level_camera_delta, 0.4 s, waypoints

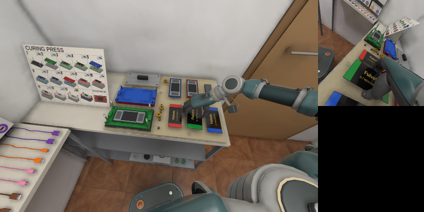R 176 524 332, -2 100 -6, -99 -1 14, 70, tips 15 3 124, 21 89 126, 4 88 126, -12 87 121, -27 85 110. Base. Head -17 53. Camera 574, 0 80 59, 100 0 0

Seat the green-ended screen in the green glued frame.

R428451499500540500485t499504500i500499500m500499500r501498500l500500500 E500500
